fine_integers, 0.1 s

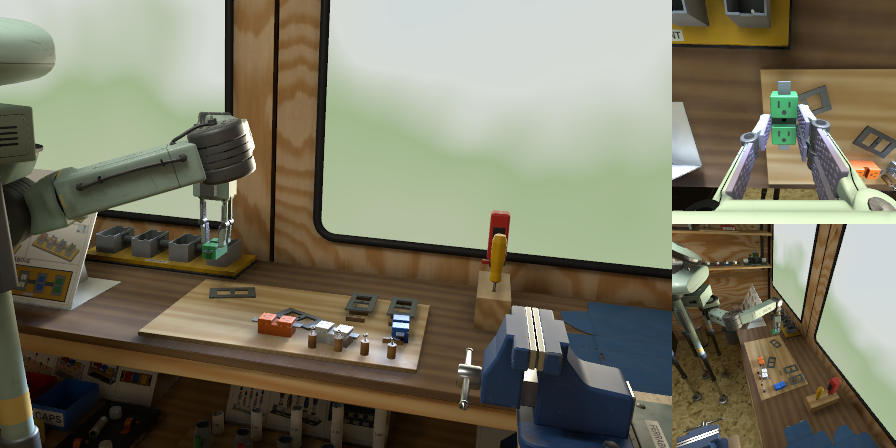R 709 -16 136, 0 0 -100, 32 -95 0, 32. Base. Camera -364 -964 529, 84 49 -24, 52 -86 4
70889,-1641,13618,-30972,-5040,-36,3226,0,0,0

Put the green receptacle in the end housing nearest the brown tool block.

71024,-1772,13468,-30941,-5030,12,2261,2584,-2303,0
